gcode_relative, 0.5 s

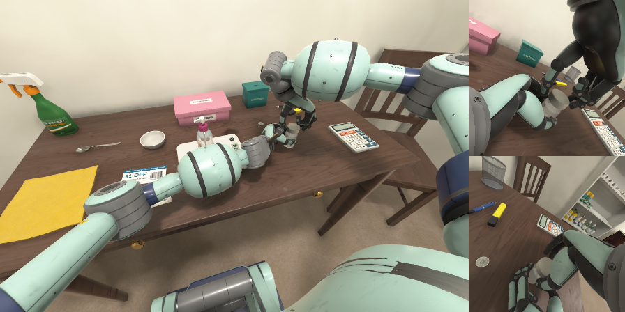R 534 -351 81, 0 0 -100, -16 -99 0, 54, tips 15 12 124, 24 81 125, 6 81 125, -10 40 66. L 533 -346 37, 0 -91 -42, -100 -1 0, 33, tips 16 -21 124, 24 -69 125, 7 -70 125, -10 -43 56. Camera 123 -22 445, 66 -20 -72, -28 -96 0

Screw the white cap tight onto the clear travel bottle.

T1 G91 G1 X-1.2 Y0.3 Z0.3 A0.3 B-0.1 C34.4 S53.8
T2 G91 G1 X0.0 Y0.0 Z0.0 A0.0 B0.0 C0.0 S18.5
